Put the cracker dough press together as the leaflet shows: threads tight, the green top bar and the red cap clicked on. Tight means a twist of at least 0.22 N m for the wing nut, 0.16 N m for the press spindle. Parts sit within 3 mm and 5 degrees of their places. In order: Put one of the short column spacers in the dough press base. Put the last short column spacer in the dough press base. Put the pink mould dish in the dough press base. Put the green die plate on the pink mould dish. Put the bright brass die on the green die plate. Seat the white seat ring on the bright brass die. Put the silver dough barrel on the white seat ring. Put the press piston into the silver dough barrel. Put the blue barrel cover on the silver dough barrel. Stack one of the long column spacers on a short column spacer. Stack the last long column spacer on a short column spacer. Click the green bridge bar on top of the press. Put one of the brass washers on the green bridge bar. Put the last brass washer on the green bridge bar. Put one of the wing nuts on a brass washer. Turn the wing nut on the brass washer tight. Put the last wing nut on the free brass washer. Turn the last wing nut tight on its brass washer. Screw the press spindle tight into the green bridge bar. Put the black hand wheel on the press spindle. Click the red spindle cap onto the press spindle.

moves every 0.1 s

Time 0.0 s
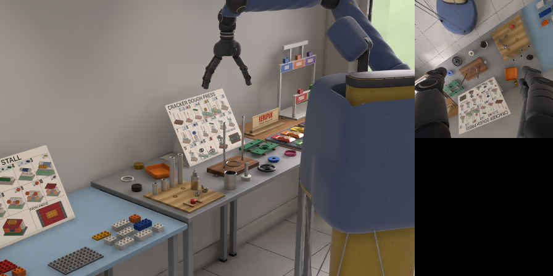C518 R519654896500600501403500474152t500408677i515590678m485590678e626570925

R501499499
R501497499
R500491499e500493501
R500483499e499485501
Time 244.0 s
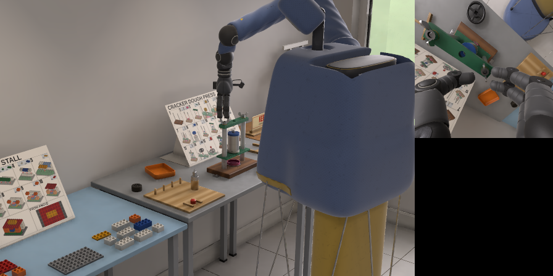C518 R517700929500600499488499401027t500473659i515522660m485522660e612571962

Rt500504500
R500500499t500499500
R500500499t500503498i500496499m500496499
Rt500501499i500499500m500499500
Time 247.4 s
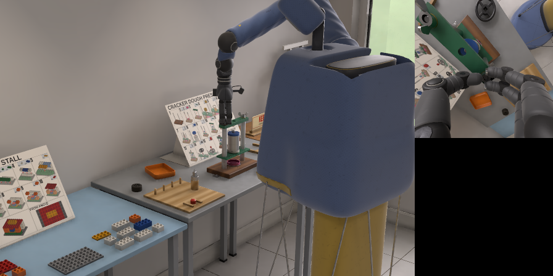C518 R517707929500600501505501400005t500486657i515513660m485514660e609574963

R501498499500527500500
R501499499500532500500e504507505
R501499499500533500500
R501499498500533499500
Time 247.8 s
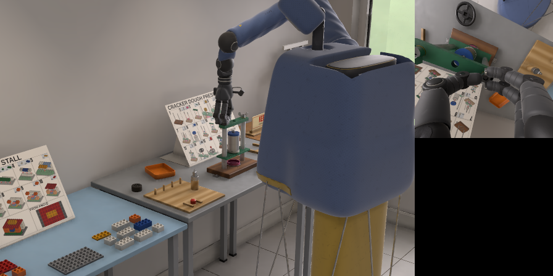C518 R517707929500600501458501409005t500486657i515512659m485514660e610576965

R501499498499532499500e503508504
R501499498499532500500
R501499498500533500500
R501499499500533500500e503507504
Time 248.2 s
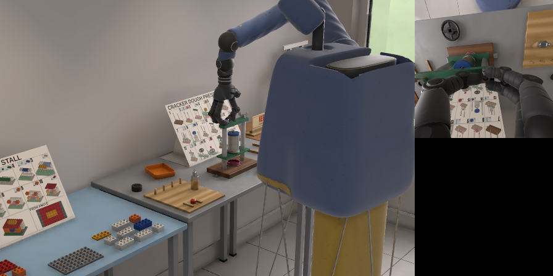C518 R518707929500600500424500435005t500486658i515510659m485516661e610579966

R500499499500531500500t500515491i500491494m500481490
R500499499500523500500
R500500500500516500500
R500500500500513500500i500493496m500479488
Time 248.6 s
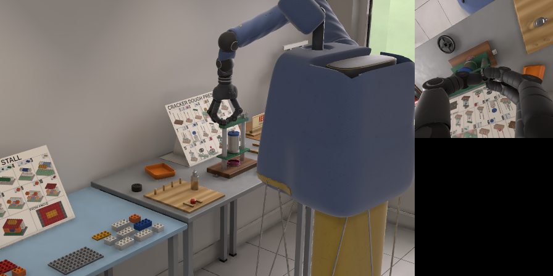C518 R518706928500600501406500466005t500486658i515509658m485518661e610580967

R500499499500496500500
hold
hold
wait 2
R500499498
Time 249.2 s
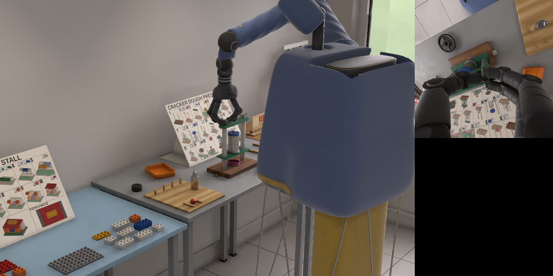C518 R518706928501600500408501461005t500485658i515509658m485517661e610580967

Rt500515490i500494497
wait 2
R500499499t500511493i500496498m500485492
Rt500503498i500499499m500495498
Rt500499500i500501500m500501500
Rt500498500i500503500m500502500
Rt500496500i500504500m500503500
Rt500495500i500506500m500504499
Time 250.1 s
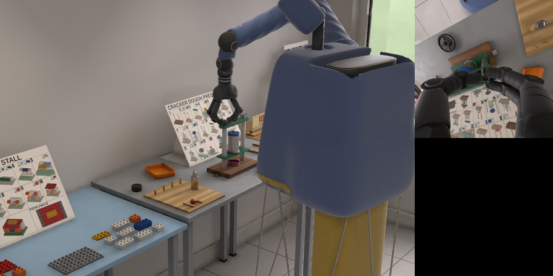C518 R518706928500600500408500461011t500482658i515512658m485520661e610580967

Rt500494500i500510501m500504499
Rt500497501i500508502m500502499
Rm500499500
Rm500498500
hold
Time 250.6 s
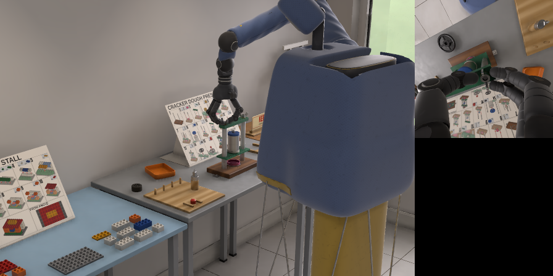C518 R518707928500600500408500461020t500478659i515520660m485522661e611580967

hold
hold
R500498499
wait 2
R500496498
R499487498
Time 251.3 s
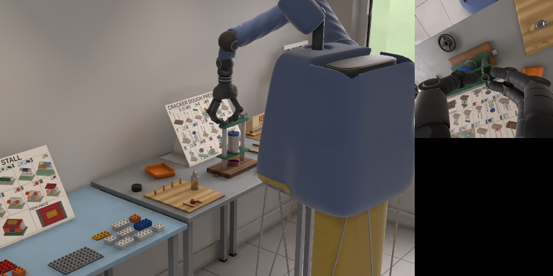C518 R518706928500600500408500461020t500478659i515520660m485521660e611580967

R500478499
R502474502500497500500
R505475506500491500500e515487496
R511483513500483500500e521490498
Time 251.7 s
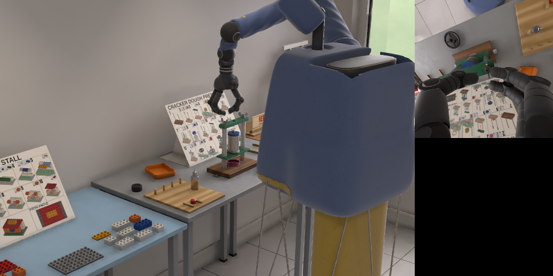C518 R519696930500600500411500455020t500478659i515520660m485521660e615575965

R517490520500475500500e528497502
R521495525499470500500e531500503
R523498527500468500500e531501502
R523501526500468500500e529503502
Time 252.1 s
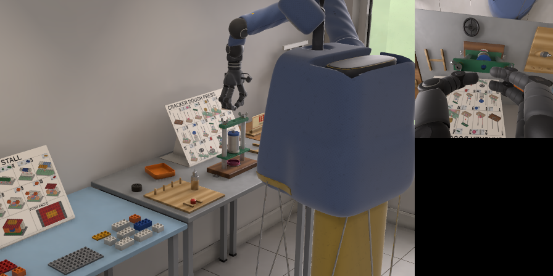C518 R529694942499600500443499418020t500478659i515521660m485521660e629574965

R522503525500468500500e526506503
R520508523500470500500e522506503
R517511520501474500500
R511510514501481500500
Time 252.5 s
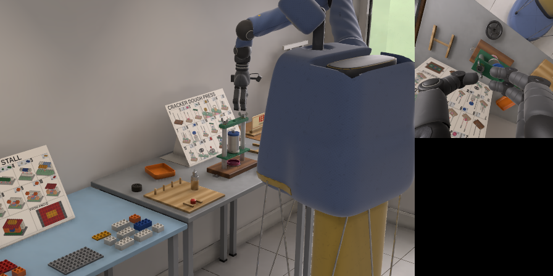C518 R537698953500600499482499402020t500478659i515520660m485521660e639576966

R506508509501487500500
R503504504
hold
R500498498500500500500
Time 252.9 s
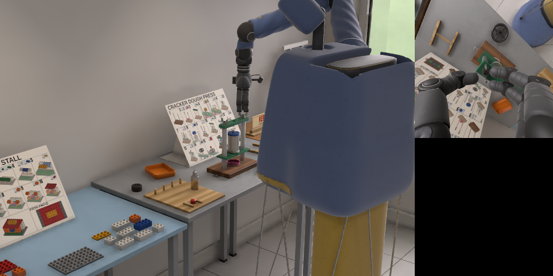C518 R538700955500600500490500401020t500478659i515521660m485521660e640577967

hold
hold
R499502498500496500500
R499505498500493500500
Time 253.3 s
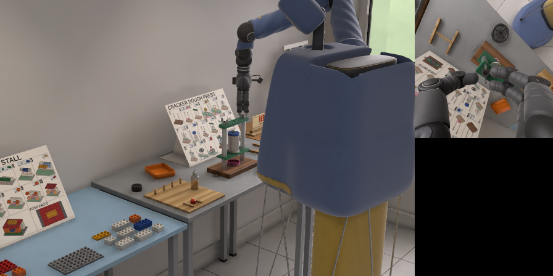C518 R538701955500600499494499400020t500478659i515521660m485521660e640577967

R499508498501492500500
R500510498501493500500
R500510498500496500500
R500509499
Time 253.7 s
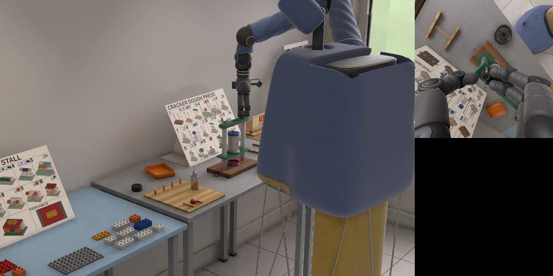C518 R538706955500600500502500400020t500478659i515521660m485521660e638579968

R500505499
hold
hold
Rt500505500i500495500m500494500
hold
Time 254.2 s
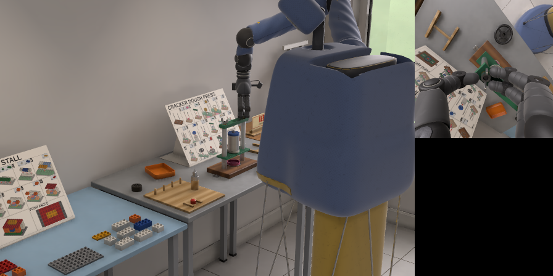C518 R538707955500600500502500400015t500481659i515518660m485518661e638580969

Ri500495500m500494500
Rt500504500i500495500m500494500
Ri500501500m500494500
R500499499t500501498i500498499m500497498
Rt500507494i500493496m500493495
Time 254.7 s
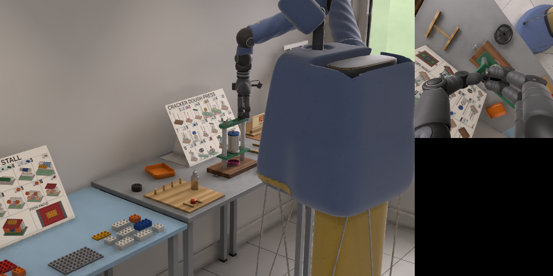C518 R538707954500600500502500400008t500484659i515516660m485514661e638580969

Rt500513491i500487493m500488492
Rt500515491i500486493m500486492
Rt500515491i500486493m500485492
hold
Ri500486493m500485492
hold
hold
R500498499
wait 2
R500498499500514500500e501501500
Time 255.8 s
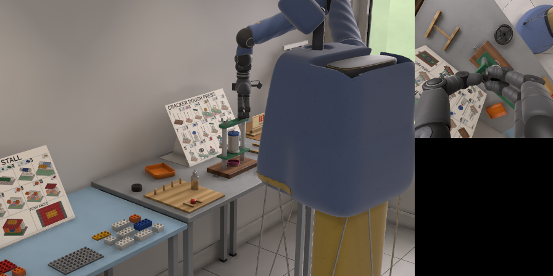C518 R538707954500600500503500400005t500486657i515514660m485513660e638580969

R501498499500527500500
R501498499500532500500
R501499499500533499500t500515491i500489494m500482490e502507503
R500499499500533499500i500491495m500479489
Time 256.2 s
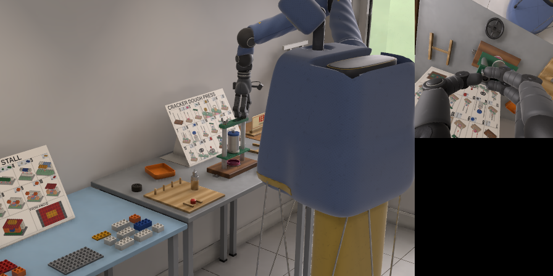C518 R539707954499600500466500406005t500485658i515509658m485517661e639582969

R499499500500532499500i500494496m500477488
R500499499500499500500e501503501
Re501499499
hold
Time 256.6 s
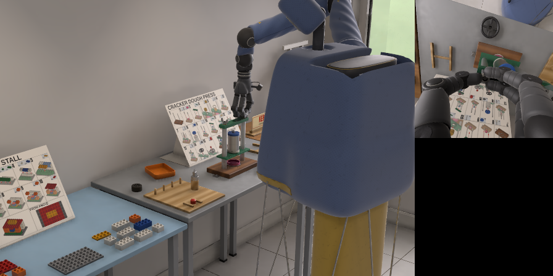C518 R539706954500600500451500413005t500485658i515509658m485517662e639582969

hold
hold
R500499499500500500500
hold
hold
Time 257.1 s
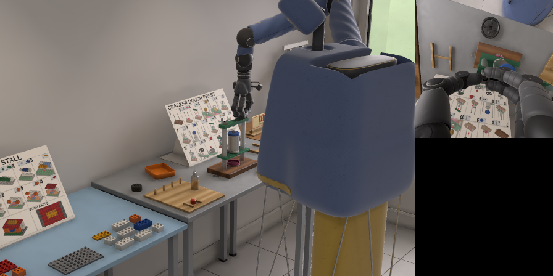C518 R539706954500600501452501413005t500485658i515509658m485516662e639582969

hold
Ri500494497m500478487
R500499499500500500500
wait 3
Rt500509495i500496499m500486493
R500499499500501501500t500502499i500499500m500497499
